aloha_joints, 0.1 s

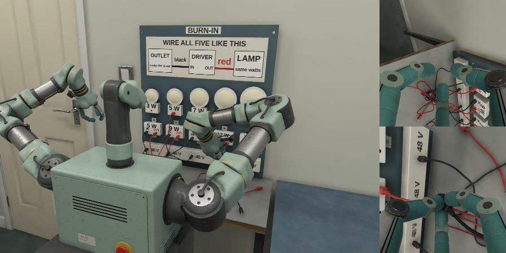R joints 123 26 -109 122 -140 112 85, 515 -150 153, 60 -29 -75, -64 38 -67, 5, tips 0 -7 143, 11 4 145, -11 4 145. L joints 138 72 -100 107 -122 113 19, 469 422 275, 55 0 -83, 77 37 51, 24, tips 0 20 146, 17 -10 147, -17 -10 147. Torso joints 197. Base. Camera -505 -367 583, 91 32 -28, 34 -94 2
[2.409, 1.253, -1.739, 1.861, -2.122, 1.975, 0.338, 0.17, 0.000, 0.020, 0.146, 0.017, -0.010, 0.147, -0.017, -0.010, 0.147, 2.147, 0.450, -1.895, 2.129, -2.447, 1.960, 1.491, 0.03, 0.000, -0.007, 0.143, 0.011, 0.004, 0.145, -0.011, 0.004, 0.145, 0.197, 0.000, 0.000, 0.000]

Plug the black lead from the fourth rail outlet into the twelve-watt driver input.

[2.409, 1.252, -1.739, 1.861, -2.122, 1.975, 0.339, 0.17, 0.000, 0.020, 0.146, 0.017, -0.010, 0.147, -0.017, -0.010, 0.147, 2.116, 0.459, -1.871, 2.094, -2.543, 1.732, 1.316, 0.02, 0.000, 0.002, 0.138, -0.013, -0.003, 0.129, 0.013, -0.004, 0.129, 0.197, 0.000, 0.000, 0.000]
